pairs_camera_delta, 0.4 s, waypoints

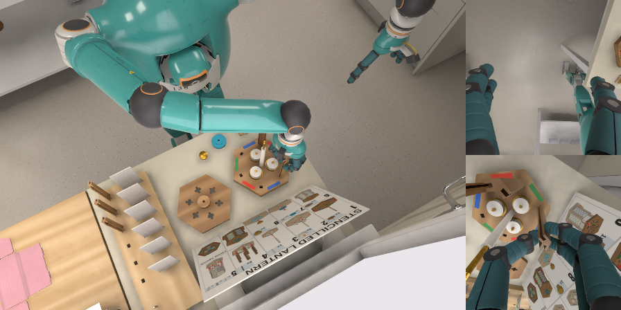R 146 19 936, 6 43 90, 82 49 -29, 1, tips 0 -10 145, 12 9 146, -12 8 147. L 385 -238 916, 3 36 93, -88 45 -14, 126, tips 0 75 145, 12 -74 147, -12 -74 147. Base. Camera 1885, -3 -36 -93

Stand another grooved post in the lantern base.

R: position x=+0 y=+1 z=+2 grip=-1 thumb thumb_x=+0 thumb_y=+13 thumb_z=-6 index index_x=+0 index_y=-10 index_z=-4 middle middle_x=+0 middle_y=-14 middle_z=-6 | L: position x=+0 y=+0 z=+0 | base forward=+0 left=+0 turn_left=+0.0
